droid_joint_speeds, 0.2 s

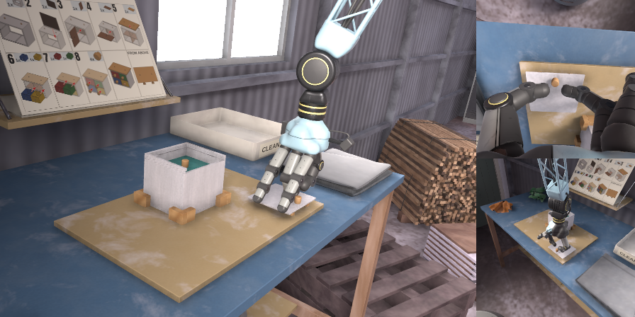R joints 13 49 15 112 -30 22 -73, 662 -5 857, 1 0 -100, -15 99 0, 19, tips 0 -22 158, 30 124 157, 0 20 160, -30 124 157. Torso joints 611. Camera 131 775 1246, 65 -69 -33, -70 -70 10

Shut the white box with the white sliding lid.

[-0.04, 0.09, -0.05, -0.04, -0.03, -0.06, 0.03, 0.84, 0.000, -0.016, 0.000, 0.000, 0.000, 0.000, 0.000, 0.014, 0.000, 0.000, 0.000, 0.000, 0.000]
